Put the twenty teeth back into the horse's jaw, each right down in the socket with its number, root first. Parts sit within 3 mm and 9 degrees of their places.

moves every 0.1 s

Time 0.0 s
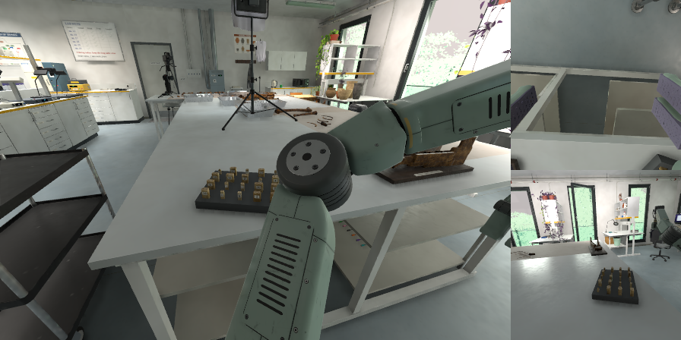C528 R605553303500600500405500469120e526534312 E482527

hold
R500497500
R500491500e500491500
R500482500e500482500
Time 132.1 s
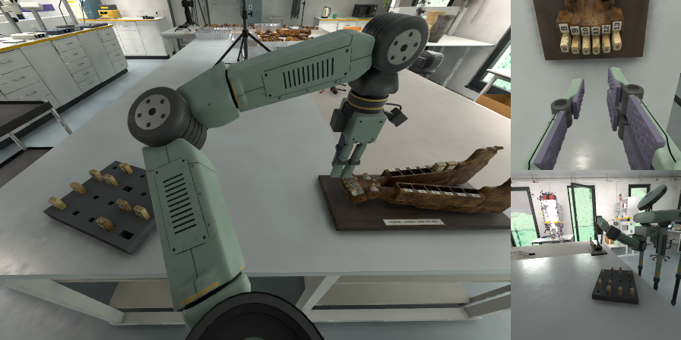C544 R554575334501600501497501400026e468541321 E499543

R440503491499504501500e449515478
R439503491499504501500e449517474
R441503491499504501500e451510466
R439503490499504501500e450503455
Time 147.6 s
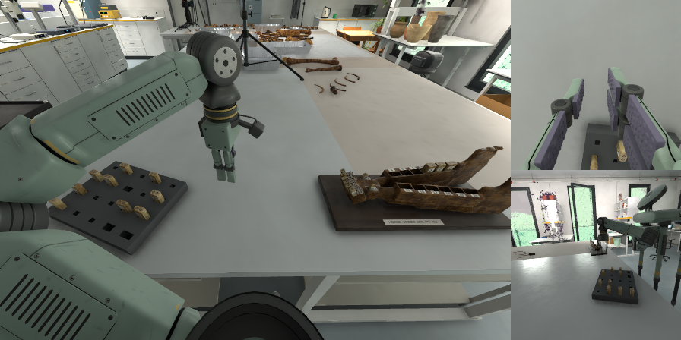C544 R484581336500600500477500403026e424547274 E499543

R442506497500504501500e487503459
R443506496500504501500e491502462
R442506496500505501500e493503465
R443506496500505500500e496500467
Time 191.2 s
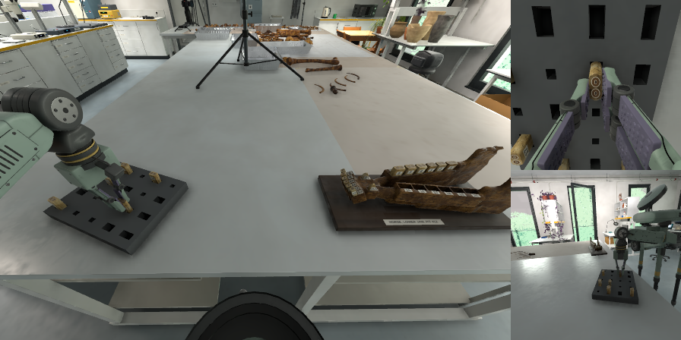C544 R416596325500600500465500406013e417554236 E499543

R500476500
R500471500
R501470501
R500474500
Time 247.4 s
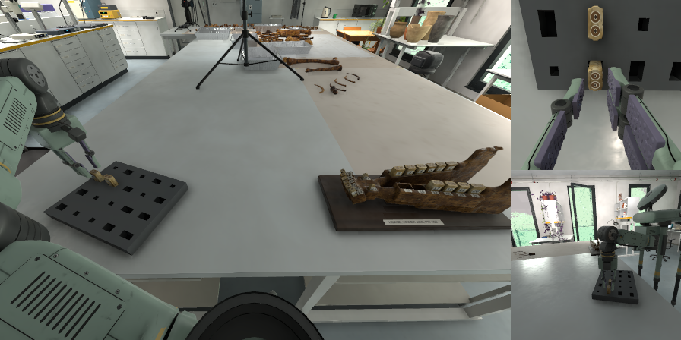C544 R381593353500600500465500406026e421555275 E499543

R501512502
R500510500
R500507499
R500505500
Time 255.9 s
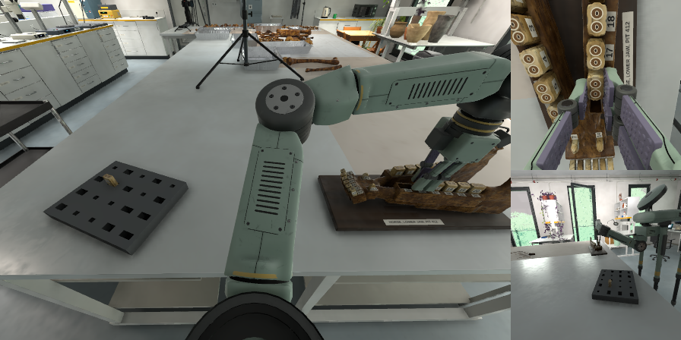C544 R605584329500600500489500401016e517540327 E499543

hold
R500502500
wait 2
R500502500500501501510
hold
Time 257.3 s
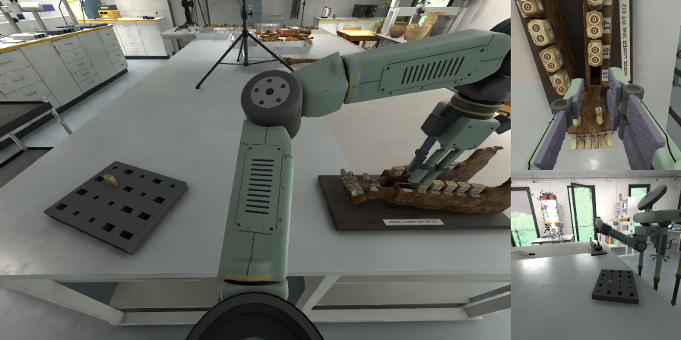C544 R596575330500600500488501401026e511537326 E499543

R446495505500502500500
R443498505
R442500505499502501500
R441501505499502501500
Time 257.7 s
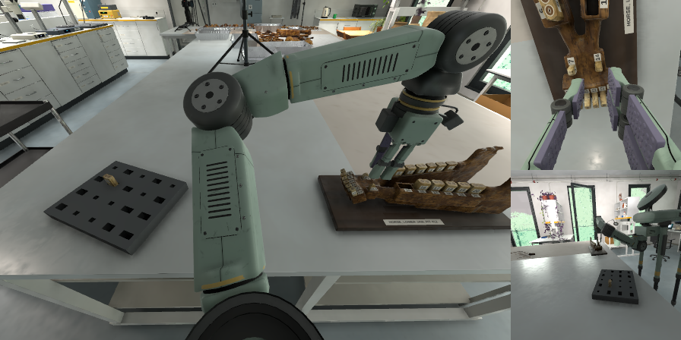C544 R573574332500600501485501401026e489537325 E499543

R440501505499502501500
R440501504500502501500
R442502505500502501500
R441502505499502501500
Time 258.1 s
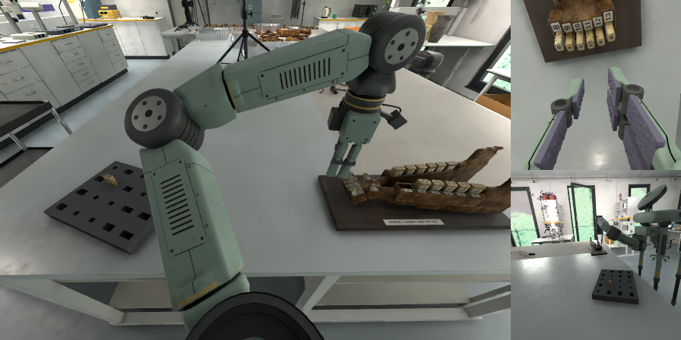C544 R549575334500600501483501402026e467541320 E499543

R441502505499502501500
R442502505499502501500e454506471
R443503505500502501500e455502465
R441503505500502501500e457497458
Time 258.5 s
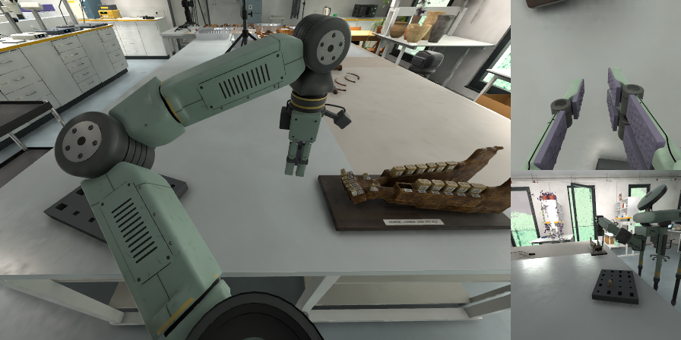C544 R525576336500600501480501402026e447545309 E499543

R442503505499503500500e462503461
R441502506e465502459
R443503505500502500500e470503460
R442503505500502501500e474499457
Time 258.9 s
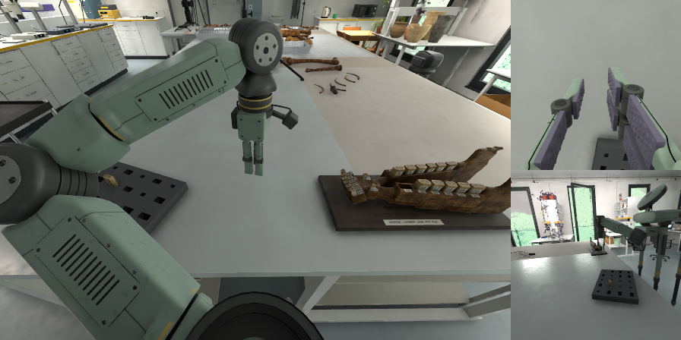C544 R501577338501600500477500403026e432547292 E499543

R443504504500502501500e478500459
R442504505500502501500e482497459
R443504505e486497462
R442504505500502501500e488502467
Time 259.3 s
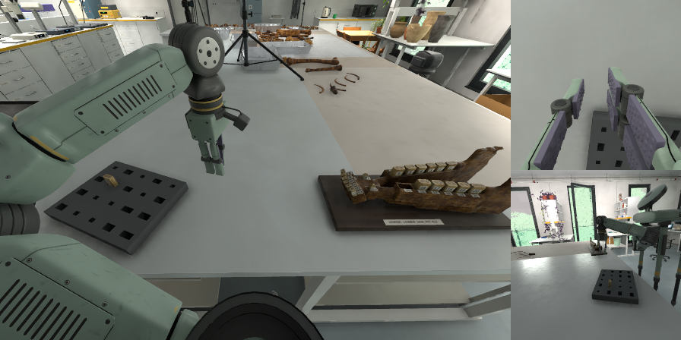C544 R477579340500600500474500403026e424546275 E499543

R443505505e491499469
R443505505500502501500e493500473
R443505505500502501500e493506480
R443505505500502500500e493510484
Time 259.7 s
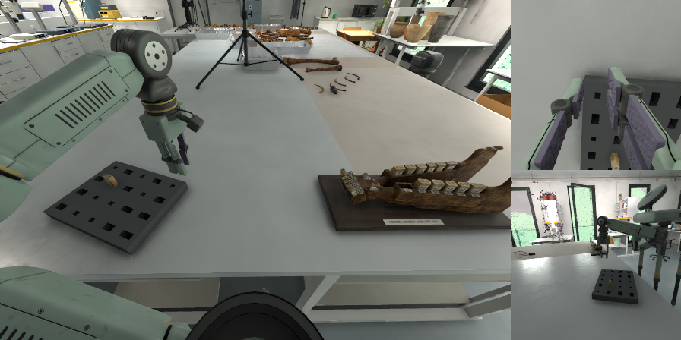C544 R453581342500600500471500404026e421548264 E499543

R443505505500502500500e497499482
R443505505500502501500e499496486
R443505505500502501500e498502493
R443506505500502501500
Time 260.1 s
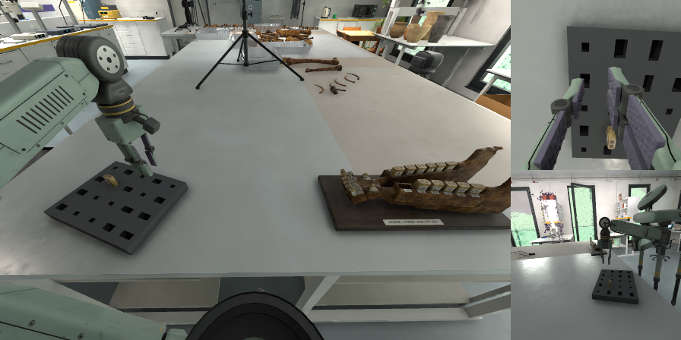C544 R429583344501600499469500405026e419548259 E499543

R442506505500502501500
R443506506
R444507506501502501500
R447510506
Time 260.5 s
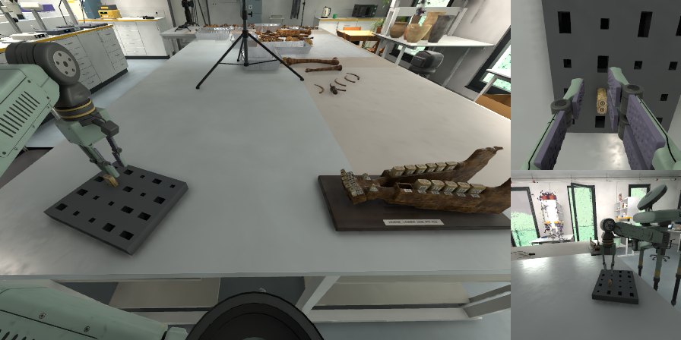C544 R409585346501600499466500406026e418552261 E499543

R456513504500501501500
R470516504500501501500
R484514503
R494507502
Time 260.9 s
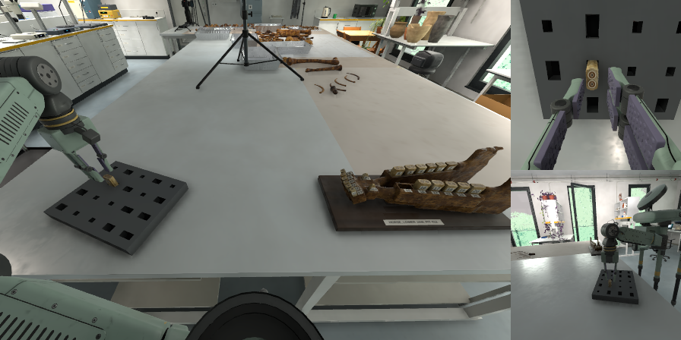C544 R394591347500600499465500406026e418555263 E499543

R499502501
hold
hold
hold
R501504503
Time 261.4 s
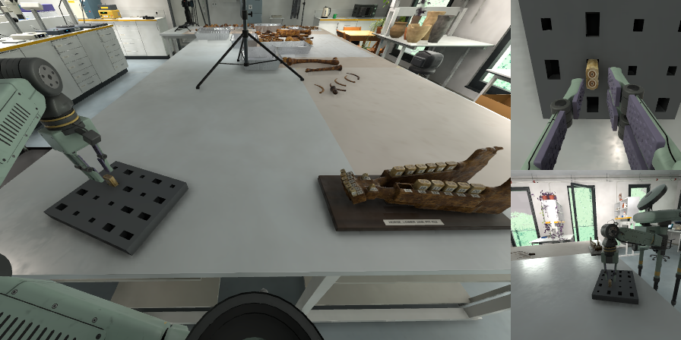C544 R394591347500600500465500406026e418555263 E499543

R501508505
R501512504
R500512501
R500510500
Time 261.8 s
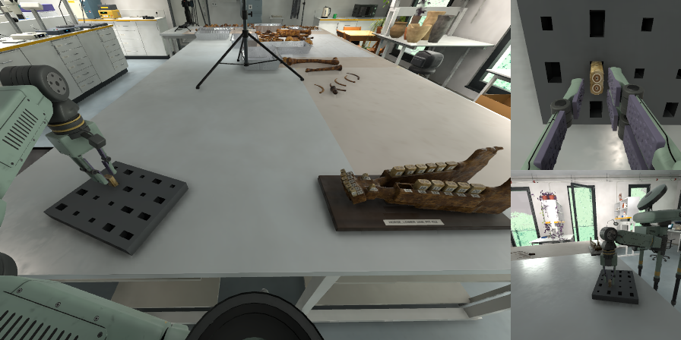C544 R394596348500600500465500406026e417557264 E499543

R500507500
R500505500
R500503500
R500502500
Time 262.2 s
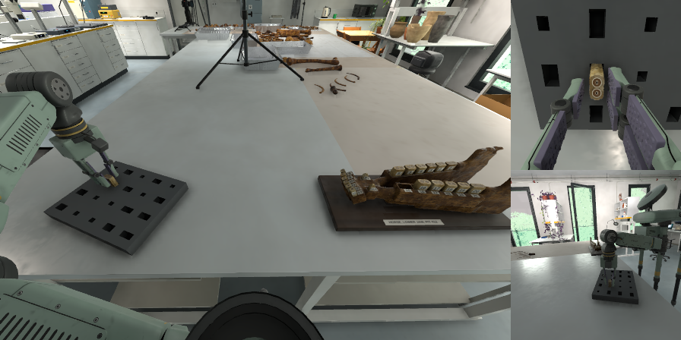C544 R394598348500600500465500406026e417559264 E499543

hold
R500500500500500500483
hold
hold
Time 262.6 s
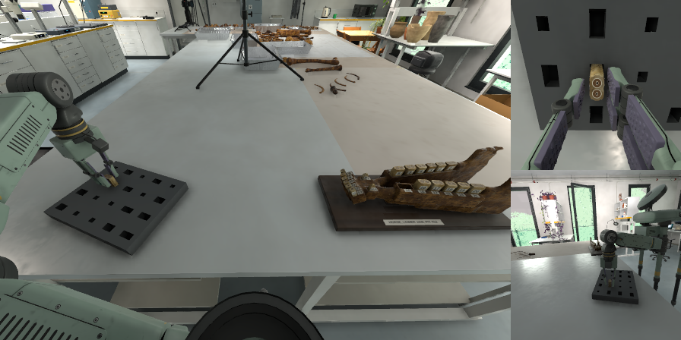C544 R394598348500600500465500406025e417559264 E499543

hold
hold
hold
R499500500500500500494
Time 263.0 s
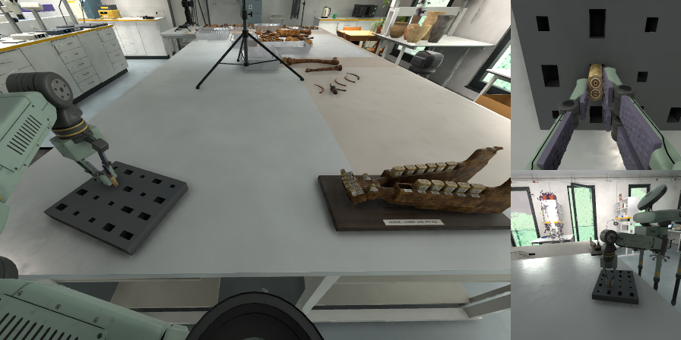C544 R395598348500600500465500406014e417559264 E499543

hold
R500497500
R501490500
R500481500
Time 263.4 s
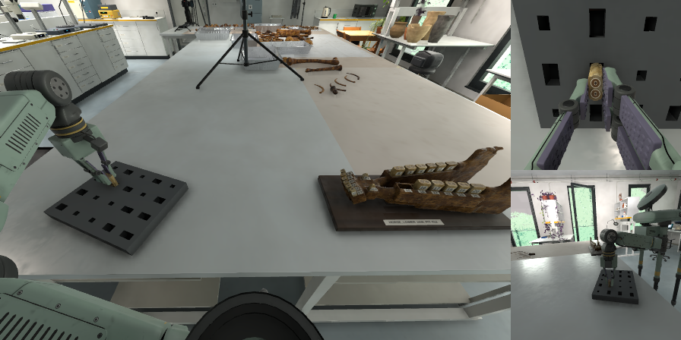C544 R394596348500600500465500406014e417558264 E499543

R500472500
R501468500
R501471500
R500479500
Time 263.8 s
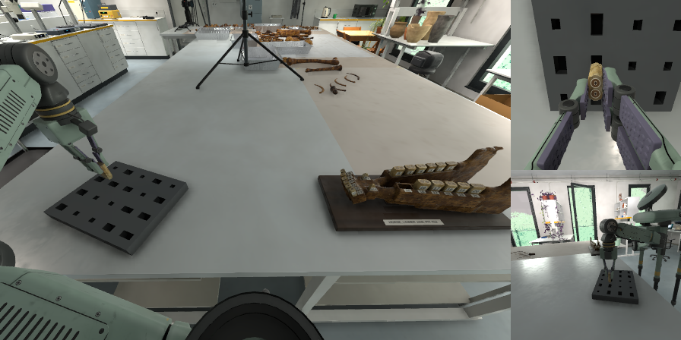C544 R395586348500600500465500406014e420552266 E499543

hold
hold
R500500500
hold
R507498500
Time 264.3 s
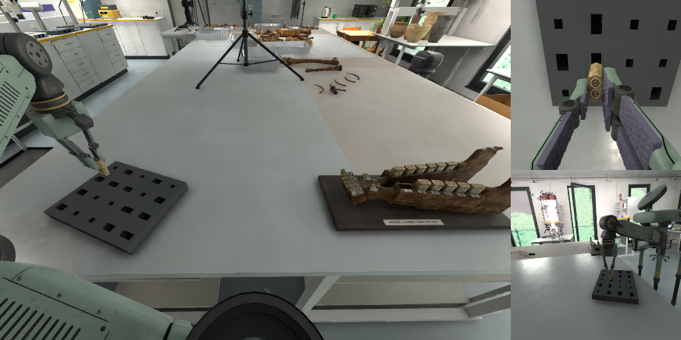C544 R394582348500600500465500406014e420551267 E499543

R521496499
R536492497500499500500
R547489496
R555488495500498499500
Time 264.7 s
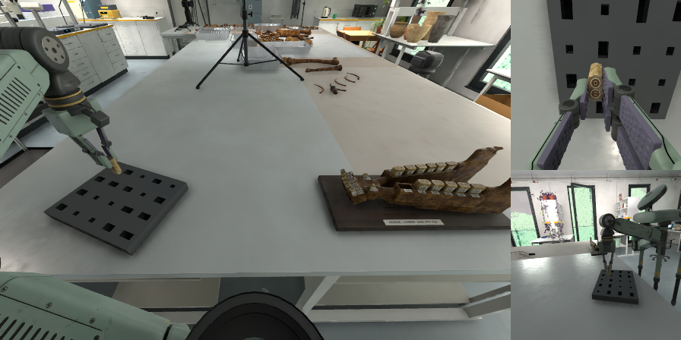C544 R407579347499600500466500406014e420549263 E499543

R558488495500498499500
R559488495500497499500
R559489495
R558490496500498499500
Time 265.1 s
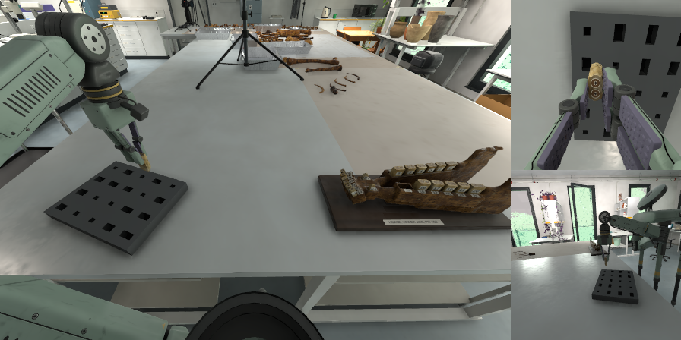C544 R431575345499600500469500405014e421545261 E499543

R560490496500498499500
R560490495499497499500
R560490495e507492515
R558491496500498499500e507496519
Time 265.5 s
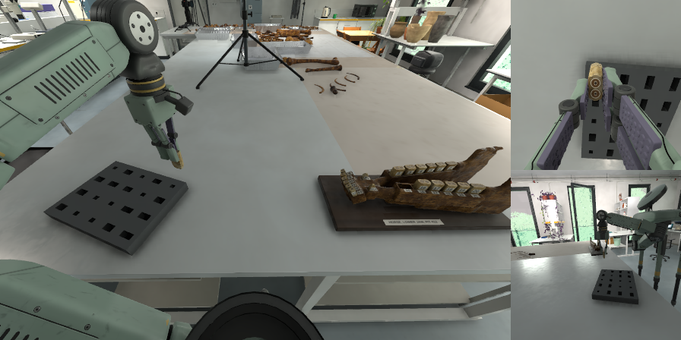C544 R455571343499600500472500404014e424541264 E499543

R560492496500498499500
R560492495500497499500e511492523
R559492495e511496529
R559494495500498499500e514494529
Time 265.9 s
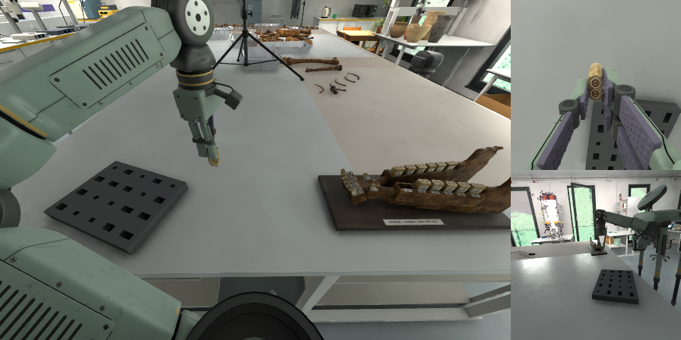C544 R479567341499600500475500403014e428538274 E499543

R559495496499498499500
R558495496500498499500
R559495495500498499500e523492533
R560496495500498500500e526496538
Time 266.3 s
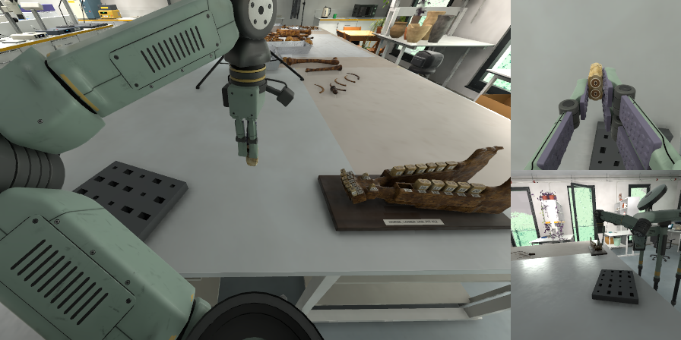C544 R503565339500600500478500402014e437533285 E499543

R561497496500498500500e529501543
R559498496500497499500e532498538
R559498495e536501540
R557499495500498499500e538499535
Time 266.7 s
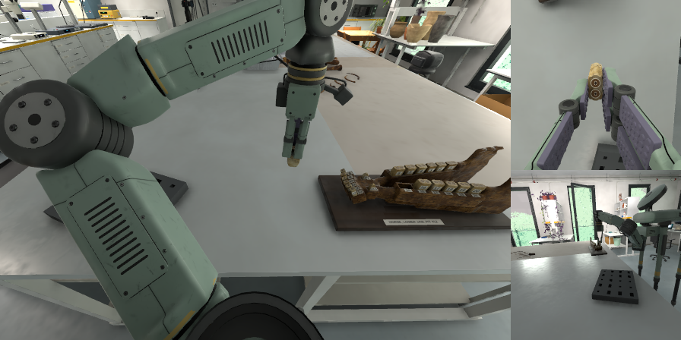C544 R528564337500600499481499402014e450532302 E499543

R558499496500498499500e543503536
R559500496500497500500e546502533
R559500495e550506533
R559500495501498499500e550501525
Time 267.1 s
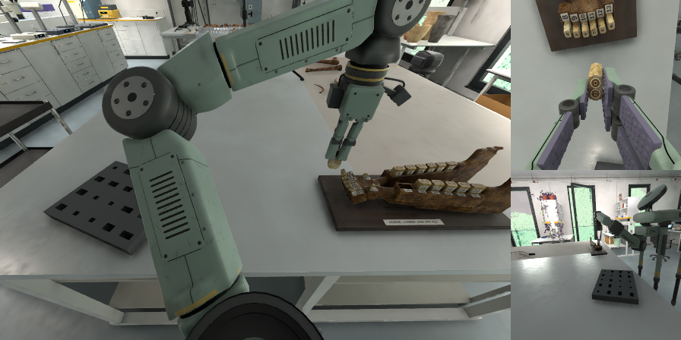C544 R549564335499600499484499401014e470533316 E499543

R559500495501498499500e552498518
R558500496501498499500e553503517
R559500496500498499500e556505515
R557502496500498499500e554502509
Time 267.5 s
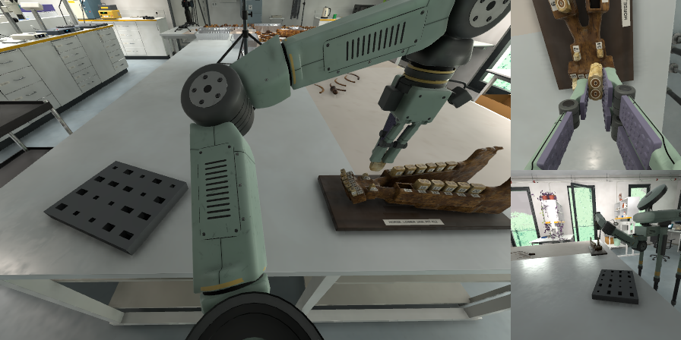C544 R574564333500600499487499401014e493534324 E499543

R554504495501498500500
R545508496501498499500
R531513498
R517512500
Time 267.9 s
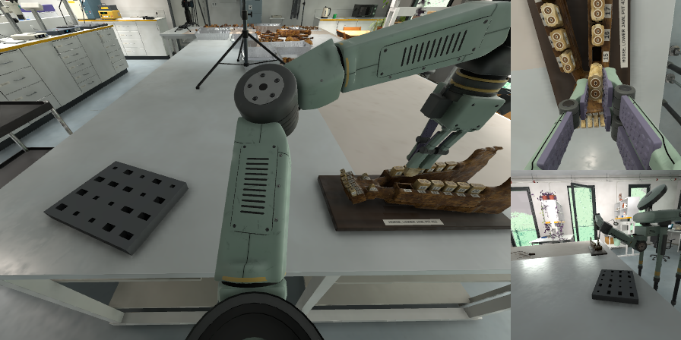C544 R595568331500600499490499401014e510534325 E499543

hold
R501501501
hold
hold
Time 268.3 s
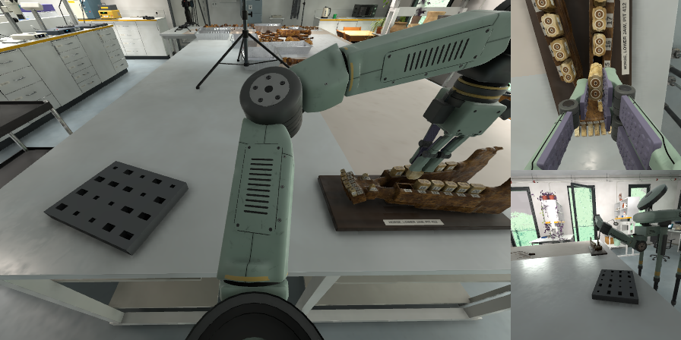C544 R597569331500600500490500401014e511535325 E499543

hold
R499503498
R499506496501501501500
R499509497
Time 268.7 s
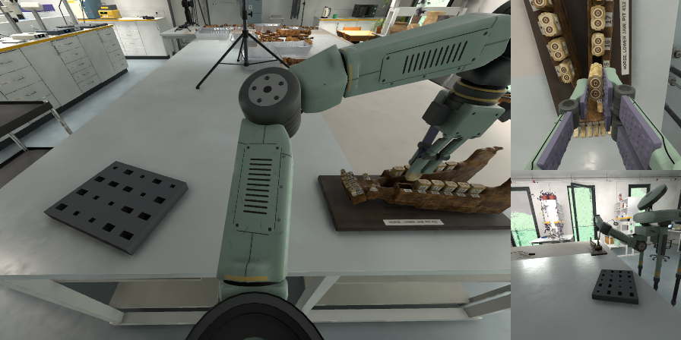C544 R597571331500600500489500401014e511535325 E499543

R500510499
R500511500
R500512500
R500511500
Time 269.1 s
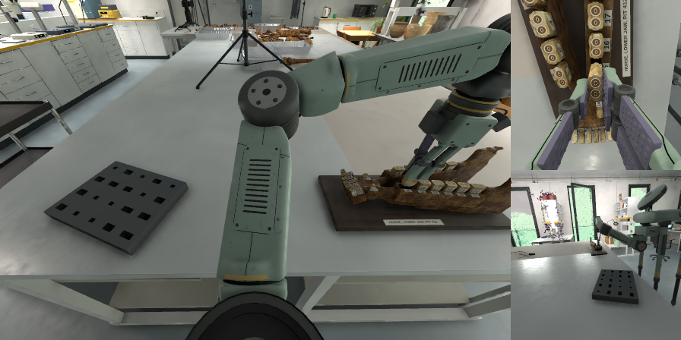C544 R597575330499600500489500401014e510537326 E499543

R500511500
R500513500
R500516500
R500515500
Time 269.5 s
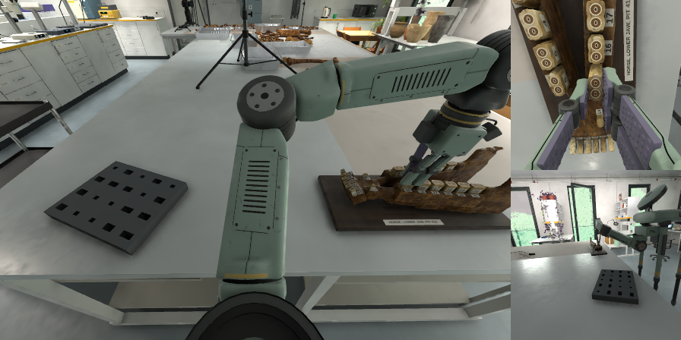C544 R597581330500600501489501401014e509539328 E499543

R500512500
R500508500
R500505500
hold
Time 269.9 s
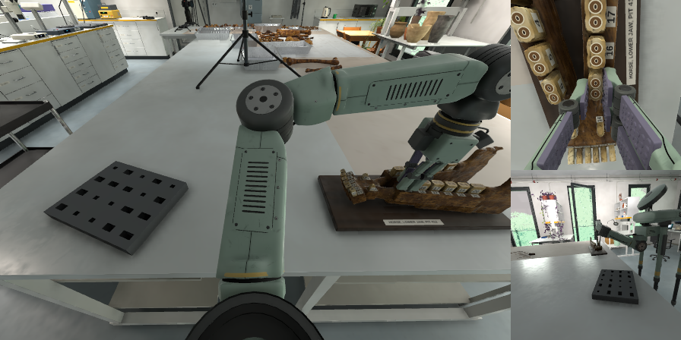C544 R597584330500600501489501401014e509541328 E499543

hold
R500502500499500500512
hold
R500501501500500500500
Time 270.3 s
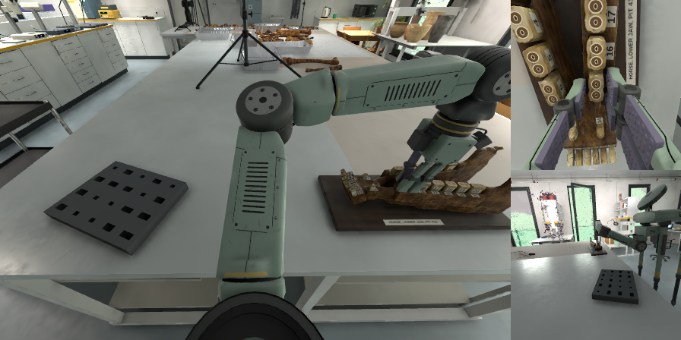C544 R597585330500600500489500401026e508541328 E499543

hold
R500493500
R500483499
R498474498
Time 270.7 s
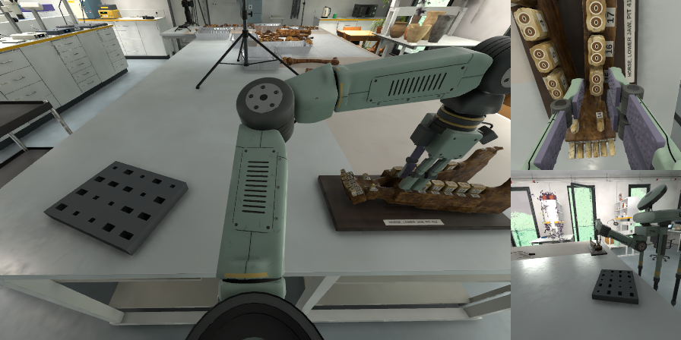C544 R597580330500600500489500401026e509540328 E499543

R495470495
R490469491
R486466488
R483466485
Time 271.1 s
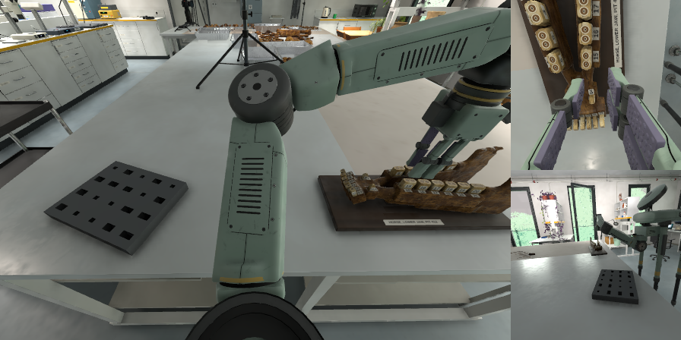C544 R593567326500600500489500401026e507534325 E499543

R482467484
R484471486e495497498
R487476489e499503502
R492485493
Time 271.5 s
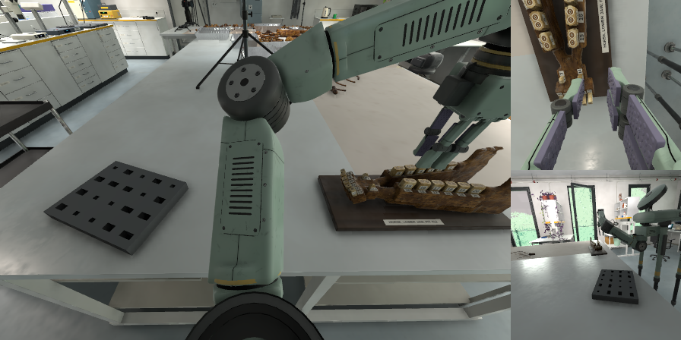C544 R586556321500600500489500401026e504531323 E499543

R496493496
hold
hold
hold
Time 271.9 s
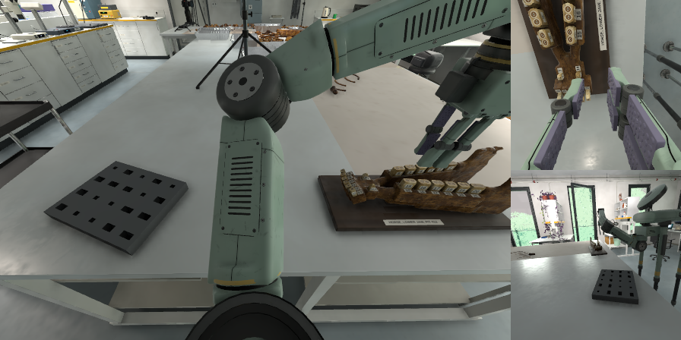C544 R586555320500600500489500401026e504531323 E499543

hold
hold
hold
hold
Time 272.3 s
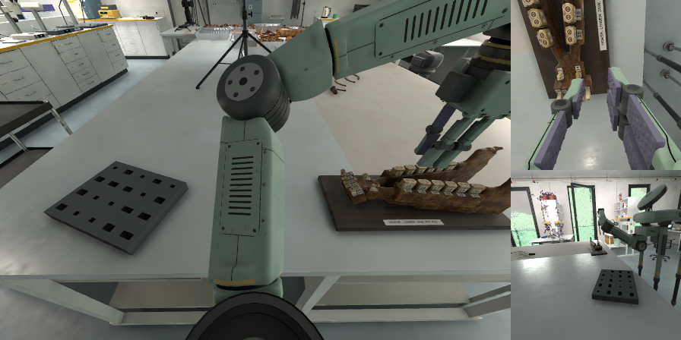C544 R586555320500600500489500401026e504531323 E499543

hold
hold
hold
hold
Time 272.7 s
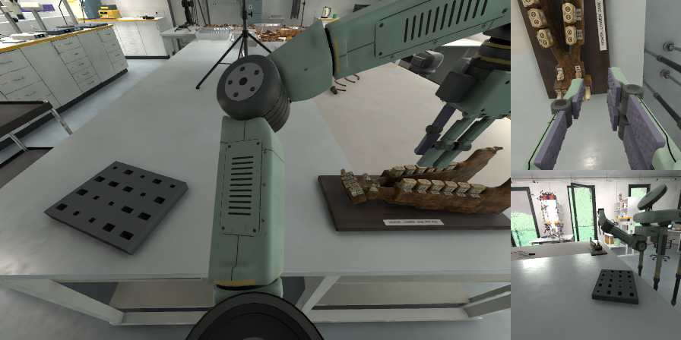C544 R586555320500600500489500401026e504531323 E499543

done
